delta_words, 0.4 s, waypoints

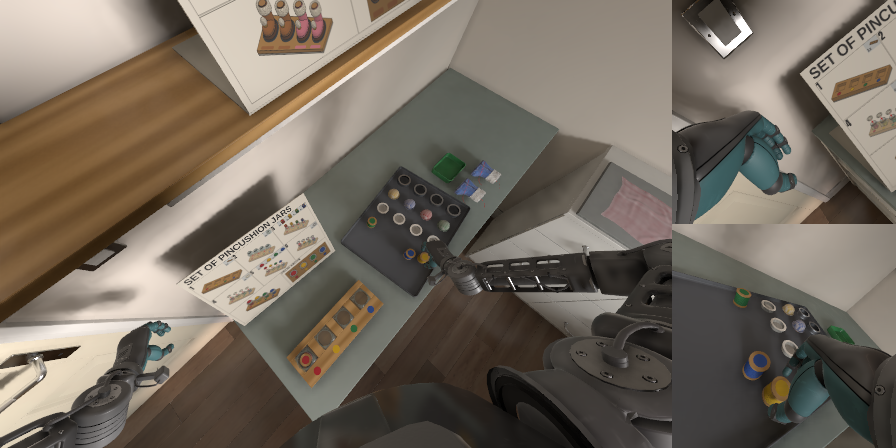R 335 827 190, 0 100 0, -9 0 100, 30, tips 15 16 125, 15 78 125, 6 44 75, -10 40 66. L -449 662 -69, -2 100 0, 58 1 -82, 29, tips 15 -25 124, 24 -69 125, 6 -69 126, -10 -40 66. Base. Head -19 69. Camera 871, 0 93 36, 100 0 0

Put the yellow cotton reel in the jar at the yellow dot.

R down 1 tipaway 0 close 8t500506500i500496501m500499499r500500499 L right 0 open 1t500500500i500500501m500500500r500500500 B500500500 E500500
